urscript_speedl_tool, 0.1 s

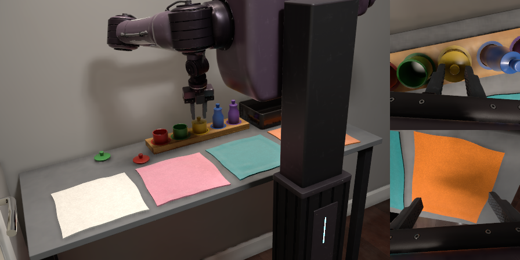R 400 492 1345, -5 100 -2, 77 5 64, 110. L -22 554 1378, -3 98 20, 98 0 17, 32. Base. Camera 646, -3 41 91, 100 7 0

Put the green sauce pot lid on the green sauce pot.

speedl(in_tool([0.000, 0.000, 0.000, 0.00, 0.00, 0.00]), a=5) # right
rq_move(0) # right
speedl(in_tool([-0.014, -0.054, -0.094, 0.03, 0.02, -0.03]), a=5) # left
rq_move(181) # left
set_base([0.000, 0.000, 0.00])
